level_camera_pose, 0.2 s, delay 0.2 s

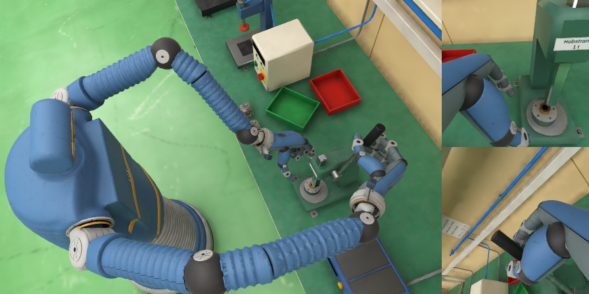R 312 1023 528, -23 22 95, 94 29 16, 27, tips 27 50 197, 37 102 199, 7 103 199, -22 104 194. L 141 1400 613, 27 88 -39, -82 0 -57, 59, tips 27 -16 198, 27 -132 200, 11 -70 120, -18 -64 106. Camera 1507, -12 88 46, 99 14 0
R578756382477522595594529516027t500500500i500500500m500500500r500500500 L535850403527588461418500443059t500500500i500500500m500500500r500500500

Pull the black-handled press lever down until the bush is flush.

R578755382477522595594529516033t499496501i500502500m500502500 L535850404527588461418500443059i500499500m500500499
